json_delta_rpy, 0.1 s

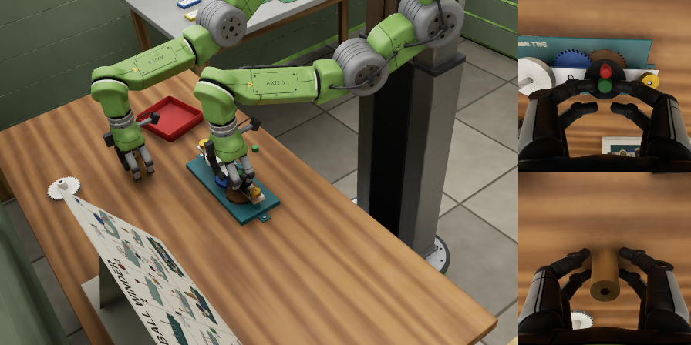R 634 -193 872, 0 0 -100, 1 100 0, 40, tips 18 -27 146, 18 28 146, -18 28 146, -18 -28 146. L 492 50 916, 0 0 -100, 1 100 0, 18, tips 18 17 131, 18 -17 130, -18 -17 130, -18 17 130. Base. Camera 907 908 1780, -37 -65 -67, -82 57 -10

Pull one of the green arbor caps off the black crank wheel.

{"right": {"grip": 0.32}, "left": {"position": {"x": -0.1, "y": 0.0, "z": -0.9}}}
